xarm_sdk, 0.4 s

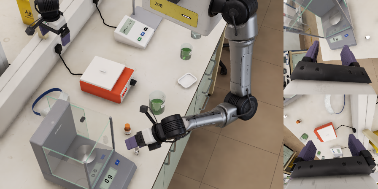R 375 -357 1327, 0 0 -100, 0 -100 0, 94. L 523 116 1161, 42 -65 -63, -73 17 -66, 65. Base. Camera 1196 601 2527, -51 -34 -79, -56 83 0
right.set_servo_cartesian([374.9, -357.5, 1326.7, -180.0, 0.0, -0.1])
right.set_gripper_position(850)
left.set_servo_cartesian([522.9, 115.8, 1161.0, -133.9, -23.9, -126.1])
left.set_gripper_position(586)
base.move(0.0, 0.0, 0.0)

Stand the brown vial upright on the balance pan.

right.set_servo_cartesian([374.8, -357.5, 1326.6, -180.0, -0.1, -0.1])
left.set_servo_cartesian([463.5, 93.0, 1107.3, -118.6, -29.9, -128.8])
left.set_gripper_position(514)
base.move(0.1, 0.0, 0.0)
